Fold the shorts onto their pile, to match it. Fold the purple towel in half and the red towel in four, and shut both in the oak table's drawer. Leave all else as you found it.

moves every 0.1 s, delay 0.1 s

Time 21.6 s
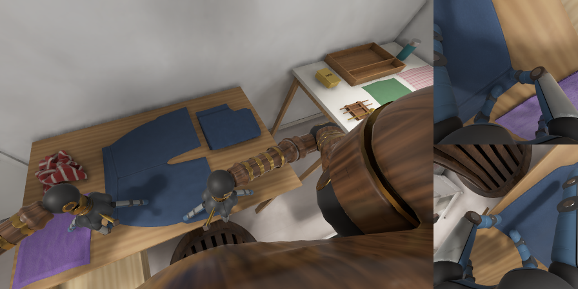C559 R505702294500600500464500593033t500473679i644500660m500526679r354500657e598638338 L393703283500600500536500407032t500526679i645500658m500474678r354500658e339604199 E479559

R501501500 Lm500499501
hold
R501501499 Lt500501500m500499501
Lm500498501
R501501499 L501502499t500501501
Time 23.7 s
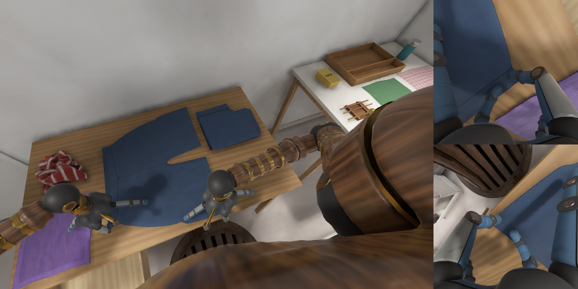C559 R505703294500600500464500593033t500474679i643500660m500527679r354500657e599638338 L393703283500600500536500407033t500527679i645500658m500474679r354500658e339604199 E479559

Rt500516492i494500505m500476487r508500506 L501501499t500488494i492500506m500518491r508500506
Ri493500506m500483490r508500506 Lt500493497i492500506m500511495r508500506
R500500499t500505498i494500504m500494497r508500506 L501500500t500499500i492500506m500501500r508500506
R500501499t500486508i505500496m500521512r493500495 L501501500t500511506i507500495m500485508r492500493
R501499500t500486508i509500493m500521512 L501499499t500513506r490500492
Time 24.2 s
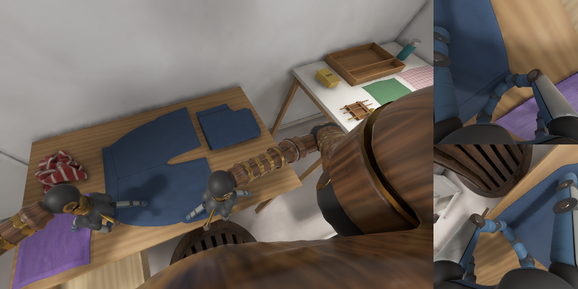C559 R505704294500600500464500593000t500489671i633500668m500505667r364500665e599638338 L393704283500600500536500407005t500515674i636500665m500490671r364500665e339604199 E479559

R502499500t500489505i510500492m500516508r491500493 Lt500513505i509500493
Rt500494502i507500494 Lt500511504m500493503
Rm500504502 Lt500509503m500494502
Rt500493501i504500497m499505502 Lm500493502
Rt500493502m499505503 Lt500503502m500496502
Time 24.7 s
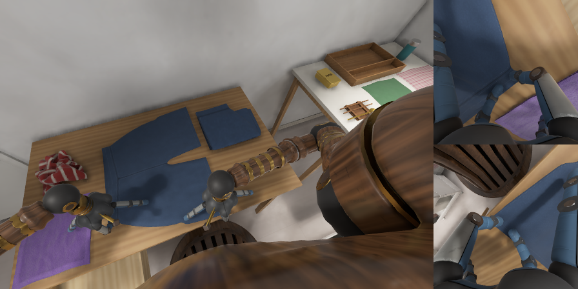C559 R505704294500600500464500593024t500479677i644500659m500522677r354500658e599638338 L393703283500600500536500407027t500525678i646500658m500478678r354500657e339604199 E479559

R501501499 Lt500499500m500500501
Rt500500501i499500500m500497499r501500500 Lt500494497i498500502m500508496r504500504
R501502499t500506498i496500503m500489494r504500503 Lt500489494i494500505m500515492r507500506
Rt500511495i493500506m500483490r508500506 Li491500508r507500506
Rt500508496i493500505m500487493r508500506 L501500500t500495498i492500507m500508497r508500506
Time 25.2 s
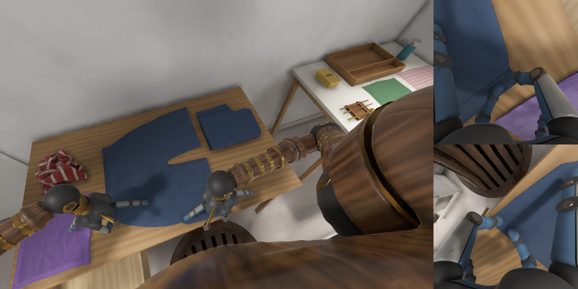C559 R505704294500600500464500593020t500479676i641500662m500519676r357500659e599638338 L393704283500600500536500407017t500520676i644500660m500483675r357500660e339604199 E479559

Rt500493504i499500500m500512506r501500501 L501500500t500500501i492500506m500501501r508500506
R501501500t500489506i510500491r492500494 L501501500t500510506i507500494m500486508r492500493
R501500499 L501499499t500512506i507500494
Rt500492504m500509504 Lt500512506i509500493m500488505
Rt500493504m500509504 Lt500510505i505500496m500491504
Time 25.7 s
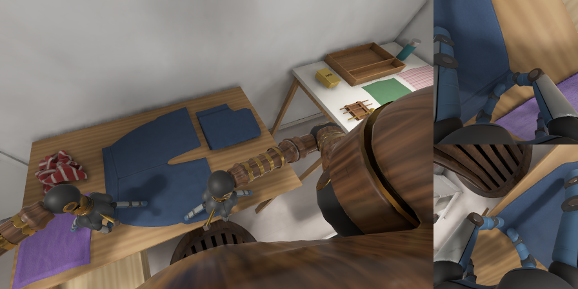C559 R505704294500600500464500593018t500481676i643500660m500518676r355500658e599638338 L393704283500600500536500407017t500520677i639500664m500483676r357500661e339604199 E479559

R501501500t500492504m499509505 Lt500509504i505500496m500492503r499500499
Rt500491504m499510505 Li505500495m500492503
Rt500495503m499507504 Lt500503502i503500497m500496502
Rt500501502m500500503 Lt500497501m500502501
Rt500502502 Lt500496500m500503501
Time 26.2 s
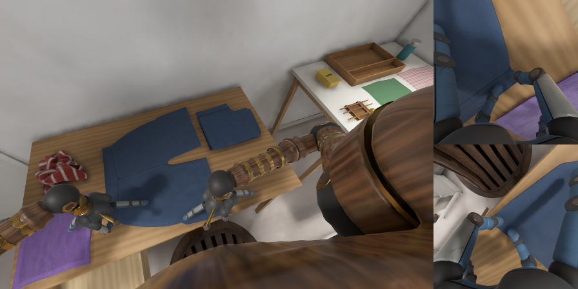C559 R505704294500600500464500593021t500479677i646500657m500520677r354500657e599638338 L393703283500600500536500407026t500523679i643500661m500478678r354500657e339604199 E479559

Rt500503501m500498502 Lt500495500m500504501
Rt500504500m500497501 Lt500495500m500504500
Rt500505500m500501501 Lt500495500m500504500
Rt500505500 Lt500495500m500504500
Rt500505500 L501501499t500495500m500504500
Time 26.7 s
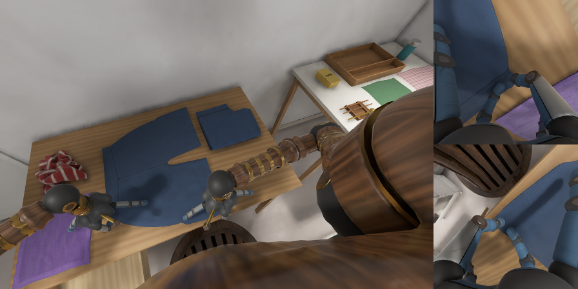C559 R504703294500600500464500593012t500485679i646500657m500516678r354500657e599638338 L393703283500600500536500407013t500516679i643500661m500483678r354500657e339604199 E479559

R501502499t500505500 Lt500495500m500504500
Rt500505500 Lt500495500m500505500
Rt500506500 L501502499t500494500m500501500
Rt500504498m500495498 Lt500494499
Rt500518488i496500503m500474485r503500503 L501502499t500495497m500507497
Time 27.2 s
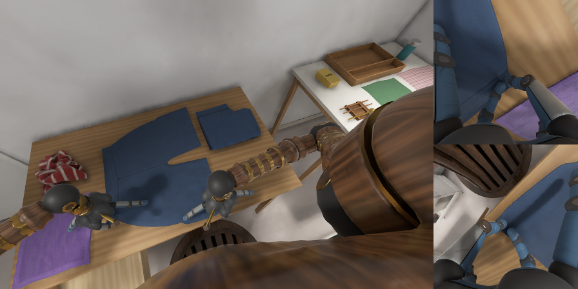C559 R504703294500600500464500593008t500491680i646500657m500518679r354500657e598638338 L393703283500600500536500407003t500510680i643500661m500487679r354500657e339604199 E479559

Rt500529477i494500505m500458469r507500506 Lt500482487i500500499m500527483r505500504
Rt500531474i492500506m499456462r509500508 Lt500471477i497500503m500543466r508500506
Ri492500506m499458463r508500506 Lt500465472i494500505m500547457r508500506
Rt500526478i492500506m499461466r508500506 Lt500466472i493500505r508500506
R501501499i492500505r508500506 Li493500505r508500506
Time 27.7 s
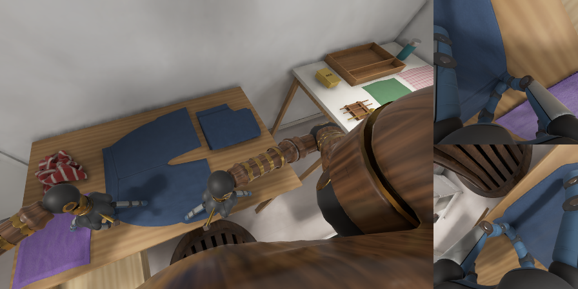C559 R505704294500600500464500593000t500499675i637500664m502510675r362500665e599638338 L393703283500600500536500407000t500507678i639500664m500489678r361500663e339604199 E479559

Ri492500505r508500505 Li494500504r508500505
R501502500i492500505m498461465r507500504 Li493500504r508500505
Ri493500504 L500502499i493500504r508500505
Ri493500504r506500503 Li493500504r507500504
Ri494500504r507500504 Li493500504r508500504
